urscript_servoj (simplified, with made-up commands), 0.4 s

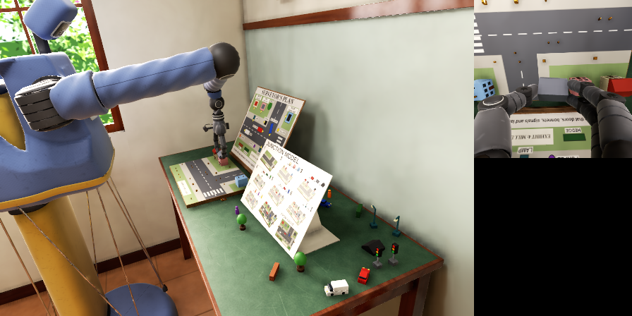R joints 98 4 -109 96 -71 7 94, 679 167 123, -2 1 -100, 3 100 1, 50, tips 0 -37 176, 15 35 178, -15 36 178. Torso joints 764. Base. Camera 384 -1256 702, 23 89 -39, 95 -29 -10
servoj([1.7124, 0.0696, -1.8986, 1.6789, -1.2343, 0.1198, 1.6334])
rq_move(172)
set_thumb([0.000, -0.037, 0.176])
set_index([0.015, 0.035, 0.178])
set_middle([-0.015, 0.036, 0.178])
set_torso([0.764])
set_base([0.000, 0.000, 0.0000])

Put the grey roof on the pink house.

servoj([1.6851, -0.0631, -1.9093, 1.5253, -1.2266, 0.1351, 1.5240])
rq_move(196)
set_thumb([0.000, -0.028, 0.175])
set_index([0.015, 0.030, 0.176])
set_middle([-0.015, 0.030, 0.176])
set_base([0.000, 0.000, -0.0003])
